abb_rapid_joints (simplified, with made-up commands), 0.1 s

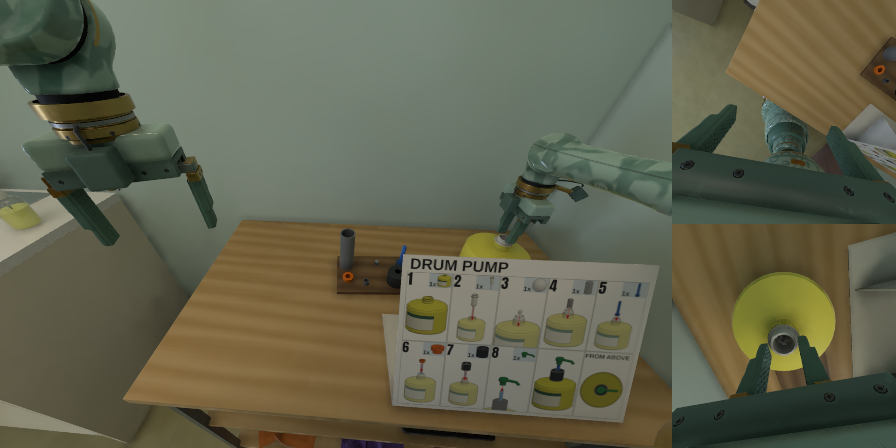R joints 116 75 -113 72 128 -103 -40, 463 -586 168, -1 -1 -100, -93 36 1, 34. L joints 139 30 -108 97 159 -109 97, 458 129 363, 0 0 -100, 0 -100 0, 110. Torso joints 299. Base. Camera 164 -26 548, 76 -23 -61, -29 -96 0
T_ROB_R: MoveAbsJ [115.8,75.0,-113.1,72.5,127.8,-103.5,-40.3], v10, fine, tool0;
T_ROB_R: g_MoveTo 33.6;
T_ROB_L: MoveAbsJ [138.8,29.6,-107.9,96.8,159.4,-109.4,96.9], v10, fine, tool0;
T_ROB_L: g_MoveTo 110.0;
Set_torso [299.1];
Set_base [0.0,0.0,0.0];

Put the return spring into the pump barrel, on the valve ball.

! wait
